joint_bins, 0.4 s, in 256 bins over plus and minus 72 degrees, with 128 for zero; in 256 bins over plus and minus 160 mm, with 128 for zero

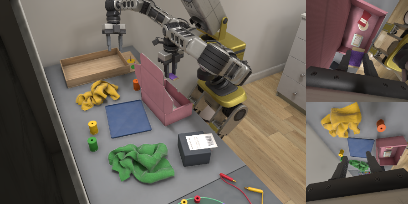R joints 132 70 -109 105 -58 81 -57, 421 -262 254, 21 42 -88, -97 0 -23, 48. L joints 129 22 -92 119 -52 84 16, 263 27 225, 0 1 -100, -98 -19 0, 33. Torso joints 321. Base. Camera 775 892 897, -33 -69 -64, -89 45 -2

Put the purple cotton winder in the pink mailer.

128 128 128 128 128 128 128 111 114 123 111 143 102 107 130 70 128 128 128 128
